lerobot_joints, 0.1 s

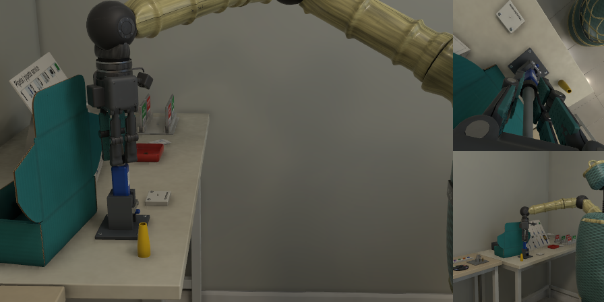R joints 119 24 64 89 117 79 13, 793 -30 158, 0 0 -100, -69 73 0, 24. Torso joints 517. Camera 436 925 485, 15 -94 -31, -99 -16 1
{"j1.pos": 119.0, "j2.pos": 24.3, "j3.pos": 64.2, "j4.pos": 89.5, "j5.pos": 116.9, "j6.pos": 79.0, "j7.pos": 13.1, "grip.pos": 22, "t1.pos": 517.2}

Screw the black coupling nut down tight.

{"j1.pos": 119.1, "j2.pos": 24.5, "j3.pos": 64.2, "j4.pos": 89.7, "j5.pos": 116.8, "j6.pos": 78.5, "j7.pos": 13.8, "grip.pos": 34, "t1.pos": 517.2}
